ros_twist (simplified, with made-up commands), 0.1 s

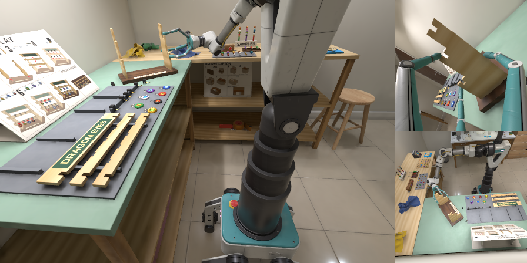R 457 -642 956, 83 55 -1, 5 -9 -99, 122, tips 0 -63 201, 60 37 200, -59 34 200. Base. Camera 176 432 1143, 10 -81 -58, -99 -9 -5

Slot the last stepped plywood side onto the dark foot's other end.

twist: {linear: {x: 0.000, y: 0.000, z: 0.000}, angular: {x: 0.00, y: 0.00, z: 0.00}}
gripper: {position: 0.125}
thumb: {thumb_x: 0.000, thumb_y: -0.018, thumb_z: 0.005}
index: {index_x: 0.013, index_y: 0.008, index_z: 0.003}
middle: {middle_x: -0.010, middle_y: 0.013, middle_z: 0.003}
cmd_vel: {linear: {x: 0.000, y: 0.000}, angular: {z: 0.00}}
